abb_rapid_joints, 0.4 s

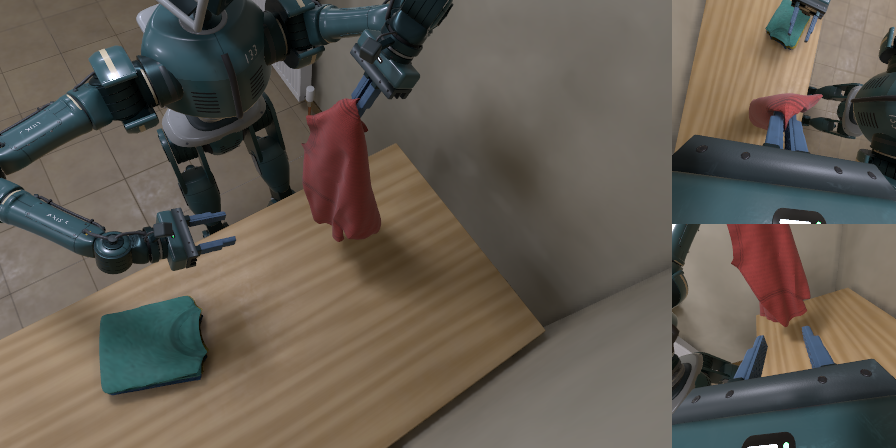R joints 117 73 -120 111 -13 48 -82, 426 -167 1149, 11 95 -31, 99 -12 0, 50. L joints 123 27 -70 64 -55 110 -31, 445 107 1385, 0 -47 -88, -100 -1 1, 5. Torso joints 430. Base. Camera 846 -243 2010, -33 29 -90, 53 85 8
T_ROB_R: MoveAbsJ [116.7,73.4,-119.5,111.2,-13.0,48.0,-82.0], vmax, fine, tool0;
T_ROB_R: g_MoveTo 50.0;
T_ROB_L: MoveAbsJ [122.5,27.4,-70.5,64.2,-54.5,109.6,-30.8], vmax, fine, tool0;
T_ROB_L: g_MoveTo 4.6;
Set_torso [429.9];
Set_base [0.0,0.0,0.0];

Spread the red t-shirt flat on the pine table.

T_ROB_R: MoveAbsJ [104.4,75.6,-118.5,112.5,-1.9,43.8,-100.4], vmax, fine, tool0;
T_ROB_L: MoveAbsJ [125.5,26.7,-75.1,62.9,-52.9,109.5,-32.5], vmax, fine, tool0;
T_ROB_L: g_MoveTo 6.0;
Set_base [0.1,-0.1,0.0];
